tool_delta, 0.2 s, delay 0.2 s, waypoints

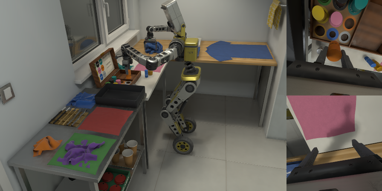R 36 817 2546, 0 100 0, -97 0 26, 110. L -170 802 1906, 1 100 0, 26 0 97, 41. Base. Camera 959, -3 48 88, 100 5 0

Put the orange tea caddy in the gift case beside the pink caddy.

R500500501500500500500 L571533500500501500491 B499500500
